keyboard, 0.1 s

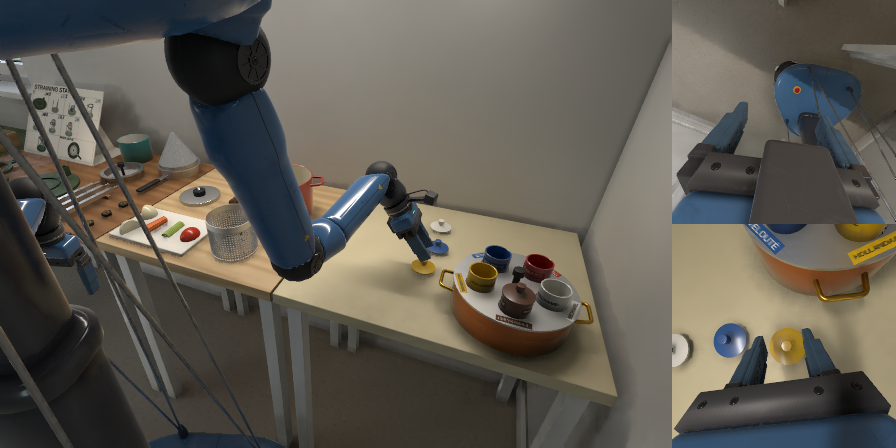R 230 563 778, 54 82 -17, -32 1 -95, 48. L -587 564 636, 0 100 0, 100 0 -5, 94. Base. Camera 627, 0 53 85, 100 -1 0

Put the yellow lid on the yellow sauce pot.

R> f8
